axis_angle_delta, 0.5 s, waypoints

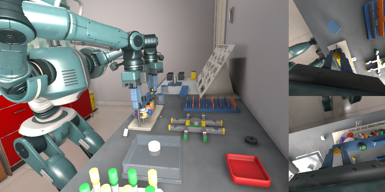R 440 -110 100, 0 0 -100, 0 100 0, 24. L 440 106 101, 0 0 -100, 82 -57 0, 24. Base. Camera 643 -619 290, -31 91 -29, 95 30 -8

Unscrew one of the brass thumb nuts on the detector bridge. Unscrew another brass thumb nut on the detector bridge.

right position: 0.0 0.0 0.1; rotation: 0.00 0.00 1.00 62.0; gripper: 0.0
left position: 0.0 -0.1 0.0; rotation: 0.00 0.00 1.00 61.9; gripper: 0.0
base: -0.1 0.0 0.0
